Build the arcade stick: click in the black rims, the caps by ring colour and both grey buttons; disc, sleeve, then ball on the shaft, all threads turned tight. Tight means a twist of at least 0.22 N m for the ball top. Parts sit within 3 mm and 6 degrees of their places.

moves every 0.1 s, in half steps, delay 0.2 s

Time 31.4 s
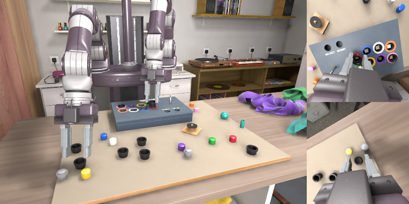C520 R457576352500594465400500499042e444490434 L503566433496597474401500517030e513458491

R500518502 L500508504
L498516504
L500522502
R500502504 L500516502
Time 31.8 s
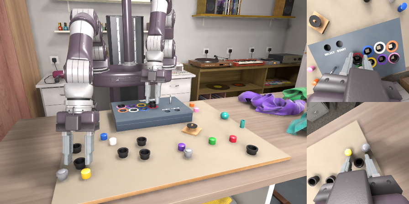C520 R457580352500594465400500499042e444493433 L503568433496597474401500517030e513459490

hold
hold
R500500504500500500460
R500500504500500500460
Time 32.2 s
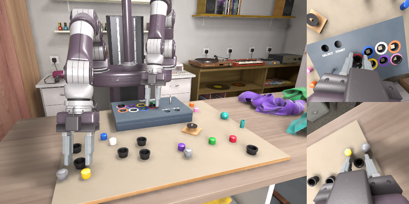C520 R457580352500594465400500499042e444493433 L503570433496597474401500517030e513460489

R500500504500500500490
R498500504500502500490
R498500504500500500490
hold
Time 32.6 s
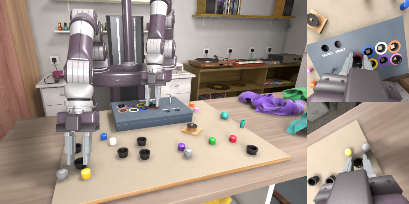C520 R457580352500594465400500500030e444493433 L503570433496597474401500517030e513460489

hold
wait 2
R502488506 L500494500500500500510
R504476512 L498486496500500500504
R509472526 L498488498
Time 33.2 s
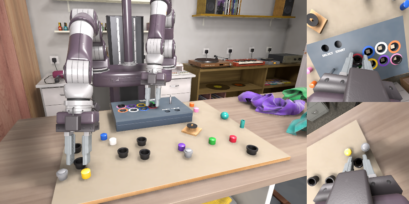C520 R457580352500594465400500499030e444492434 L503570433496597474401500517031e513459489

R513478542 L500498500500500500483
R519482554 L500504502
R524482559 L500510502
R524484561 L500522506
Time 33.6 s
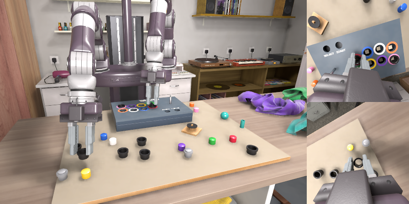C520 R459574358500593465400500499030e446483439 L503568432496597475401500517018e513459489

R522486561 L500534508
R522486561 L500540510
R524488557 L500542510
R524488557 L500520506
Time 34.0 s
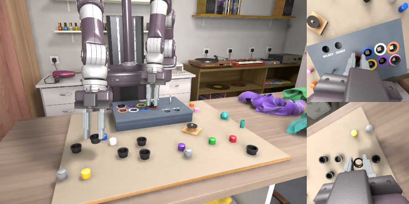C520 R464570372500593464400500499030e448474447 L503569432496596473401500517018e513460488

R524488557 L502496502
R524484559 L512482494500498500500
R524482563 L526476481494494500500
R524486565 L545486467492490500500
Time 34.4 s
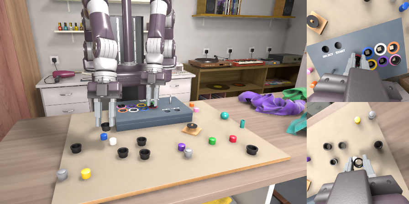C520 R470567384500594465400500499030e450467456 L504568431496597475401500517018e514459489

R524494563 L565500450492486498525
R524500561 L576508438492484498500
R524504561 L582508434490484498500
R524504563 L584506434488486498500
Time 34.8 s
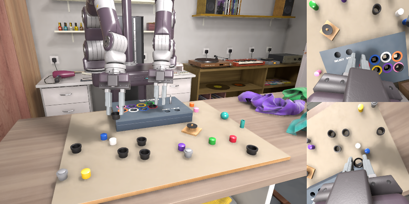C520 R475564397500593464400500499030e451463465 L515566422498595470400501509039e519461485

R524502565 L584508434488486498500
R524502565 L584508434490484498500
R522504561 L584508434490484498500
R519506556 L584508434490486496500
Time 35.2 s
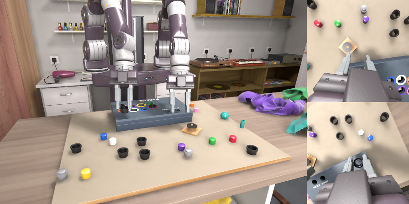C520 R480564411500593464400500499030e452460473 L533568407502593463400501497043e527468477

R517508548 L584506434488486496500
R513510534 L582506434488484498500
R507514522 L582508434488484498500
R502512510 L582508434490484498500
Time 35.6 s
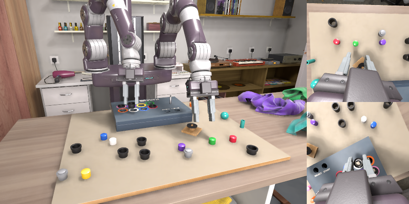C520 R485565421500593465400500499030e453460478 L551569391507590457401501486043e536478469

L582508436490484498500
L573506444488484498500
R500502504 L561506452488486496500
L543508467490488496500
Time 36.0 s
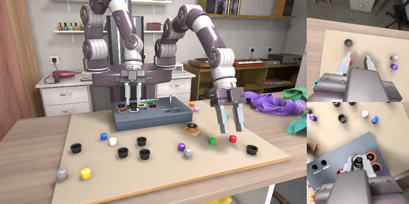C520 R485566423500594465400500499030e454460478 L569571376513587453403500475043e543491462

L525510479492492498500
L514506490
L504504498498498500500
hold
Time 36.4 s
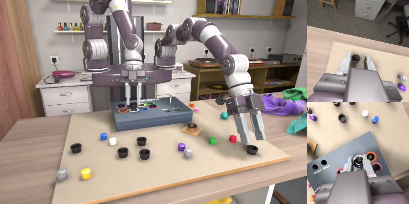C520 R485566423500594465400500499030e454460478 L577572369517584449405500468043e546499460

hold
L498500504
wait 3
R496504502
L496500506
hold
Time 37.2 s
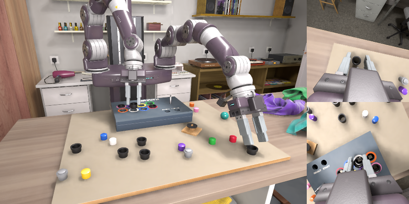C520 R485566423500594465400500499030e454460478 L578573368517584449406499467043e546500460

hold
hold
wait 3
R498506502 L498514504
R498510502 L500526504
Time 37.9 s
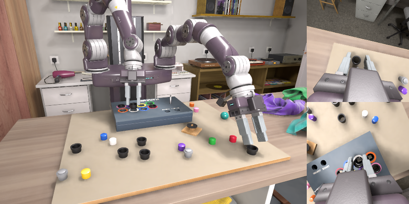C520 R485566423500594465400500499030e454460478 L577573369517584449406499467043e546499460

R500510500 L500526504
R500510502 L498518504
R498516504 L498510504
R498522504
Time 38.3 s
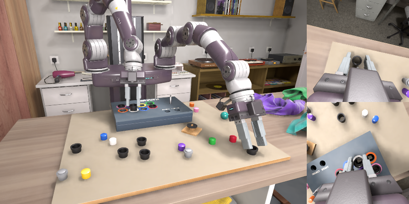C520 R485568422500594465400500499030e455461477 L578577369517584449406499467043e546502459

R498518502
hold
hold
L498500504500500498460
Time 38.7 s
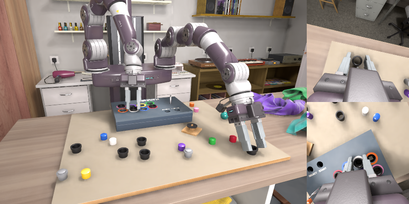C520 R485571423500594465400500499030e455463476 L578578368517584449406499467043e547503459

L498500504500500498460
L496500504500500500466
hold
hold
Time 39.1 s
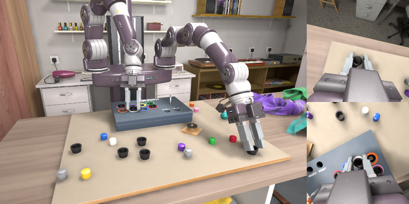C520 R485571423500594465400500499030e455463476 L578578369518584449406500467030e546503459

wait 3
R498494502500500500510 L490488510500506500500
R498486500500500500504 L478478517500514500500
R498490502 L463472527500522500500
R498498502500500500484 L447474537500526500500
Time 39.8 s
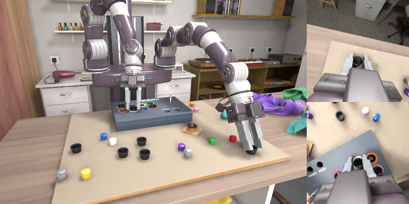C520 R485570422500594465400500499038e455462477 L576576369516584448405500470030e546498460

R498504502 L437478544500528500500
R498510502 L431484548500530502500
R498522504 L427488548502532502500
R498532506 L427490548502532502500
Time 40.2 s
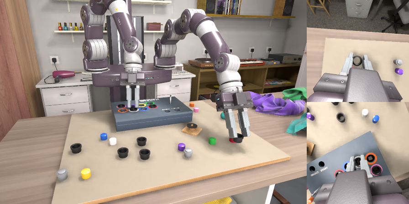C520 R485569422500594465400500499018e455462476 L565571378506584446401500489030e542485467

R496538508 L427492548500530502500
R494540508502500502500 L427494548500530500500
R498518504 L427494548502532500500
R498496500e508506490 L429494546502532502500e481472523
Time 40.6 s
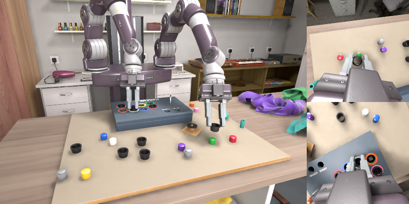C520 R485570422501593463400500499018e455463476 L549568388494584445401500512031e537478474

R500484488502498500500 L427490548500532502500
R499478472500492498500 L425488552500532502500
R497488450502488500500 L425490552500530500500
R498500426504486500524 L425492550502530500500
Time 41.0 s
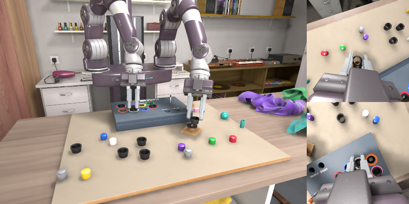C520 R485567419500594465400499496018e454462475 L532566400480584449407500537030e533472480

R498508410504486500500 L427494548502532502500
R497510402504484500500 L427496548500532502500
R497512402502484502500 L425496550500532502500
R497516402502484502500 L425496552502532502500
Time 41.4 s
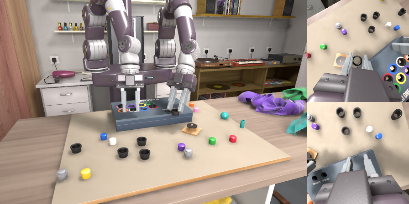C520 R485568403503595469401499487042e456466462 L519564409471584454416501555030e527469487

R499518402502484500500 L425496550500532500500
R499518402502484500500 L427498550500530500500
R498516414502484500500 L435500546502530502500
R498514430502486500500 L445504537502530502500
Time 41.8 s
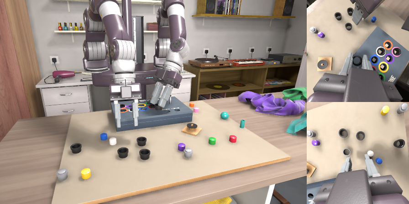C520 R484571380506596473403499475042e456478447 L503563420461584462431501573030e522466492

R501514450502488500500 L461510527500526502500
R499514470500490500500 L474512519500518500500
R500510486 L486510510500510500500
R500504496 L494506506
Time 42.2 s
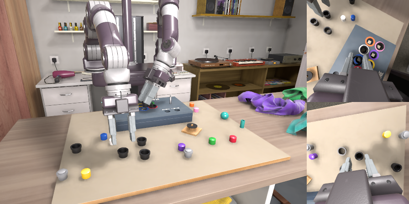C520 R484575366508597477406500465042e456489438 L493564427454584471447500585030e520467492

hold
hold
hold
hold
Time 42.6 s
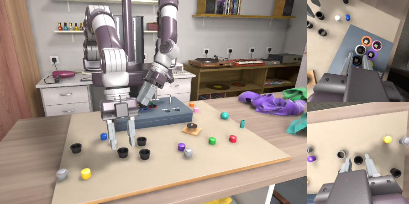C520 R484575365509597476407499464042e456490438 L492565428453584472449500586030e520467492

hold
L500502502
hold
hold
L500502502
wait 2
R500512504 L502508504
R500524506 L504512506
R500524504 L502510506
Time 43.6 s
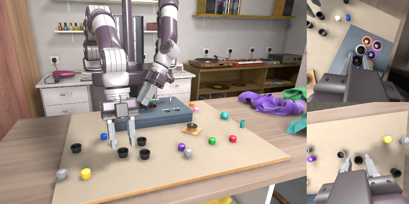C520 R484576365509597476407499464042e456490438 L492565427453584472449500586030e520467491

R500518504 L500508504
R498510504 L500516504
L500522504
L500522504
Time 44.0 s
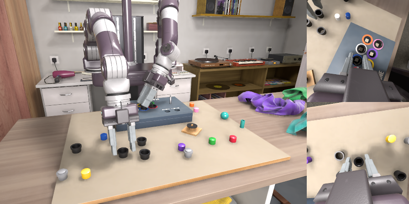C520 R484580365509597476407499464042e456492437 L493567428453584472449500586030e520468491

R500502500500500500460
R502502500500500500460
R500502502500500500469
hold
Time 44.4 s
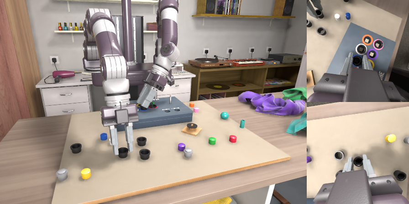C520 R484580365509597476407500464030e456492437 L492567428453584472449500586030e520469491

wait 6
R502502500
hold
hold
hold
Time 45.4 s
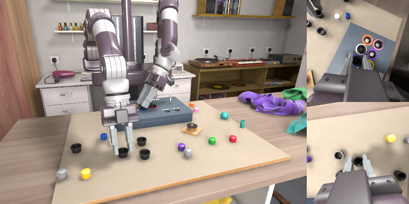C520 R484580365509597476407500464030e456493437 L492567428453584472449500586030e520469491

L502506504
L502494504
L502490504
L500492504
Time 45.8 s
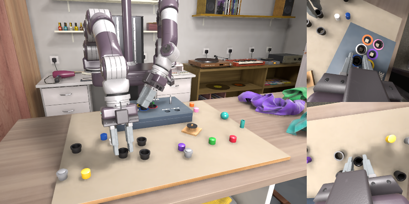C520 R484580365509597477407500464030e456492437 L493567428453584472449500586030e520468491

hold
hold
hold
hold
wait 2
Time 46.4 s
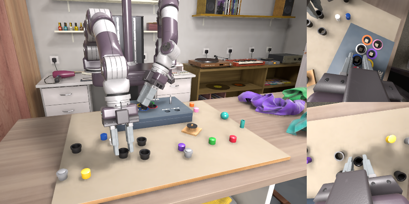C520 R484580365509597476407499464030e456492437 L493565428453584472449500586030e520468492

L498502502496500508500
L498502502494500516500
L500504502496500514500
hold
L498506502500500502500
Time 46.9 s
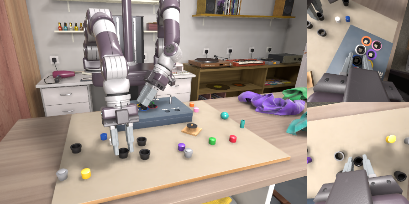C520 R484580365509597476407499464030e456492437 L493566428446579471449498586030e522470492

L498504502
hold
hold
hold
hold
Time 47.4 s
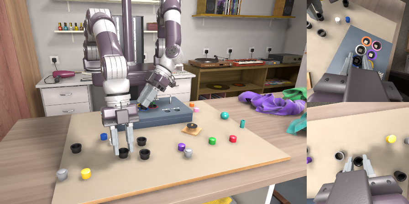C520 R484580365509597476407500464030e456492437 L493566428446579471449497586030e522470491

hold
L500506504
L500510504
L500514502
L498518502
hold
L500506504
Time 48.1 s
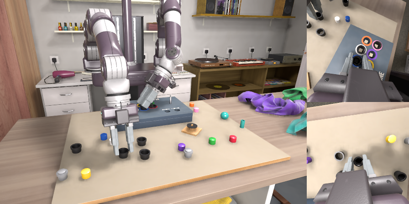C520 R484580365509597476407500464030e456492437 L493568428446579471449497586030e522472490

hold
hold
R500488506500496500500 L498492502500500500510
R498476512500490500500 L498484502500500500504
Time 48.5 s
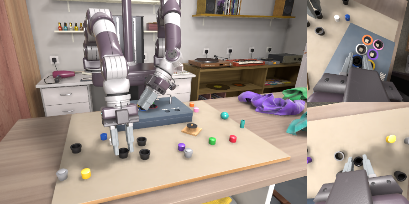C520 R484580365509597476407500464030e456492437 L493569428446579471449497586030e522472490

R495470530500484500500 L498488504
R491472550500480500500 L498498504500500500484
R492472560500478500500 L500504502
R492476566502478500500 L500510502
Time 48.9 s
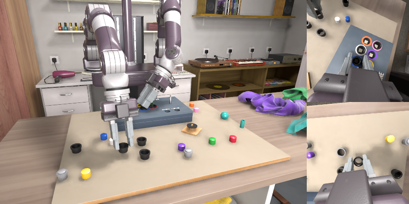C520 R484575369511597477411500455030e454484441 L492567428446579471449497586020e522471491

R492478568502478500500e494478514 L500522504e504508482
R490476570502478500500 L500534508
R490476570500478500500 L500540510
R492480568502478502500 L502540508
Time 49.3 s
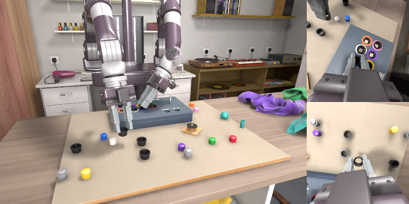C520 R482569383515597479419500441030e451473451 L492568428445578470449498586018e523471490

R494488566502478502500 L500520504
R494492568502478500500 L500496500
R492494570502478500500 L506484494504492496500
R490494574502478500500 L512476484504486494500
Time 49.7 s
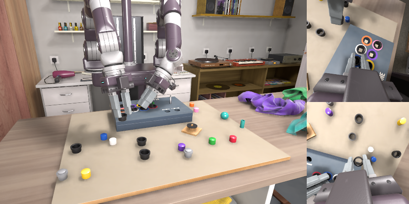C520 R480565398518597482430499428030e448465460 L492568428445578470449497586018e523471490

R488496576502478500500 L521488473506478494500
R490498574502478500500 L531502455508470494524
R494504564502478500500 L536508441510468492500
R493510552502478500500 L534512435510468492500
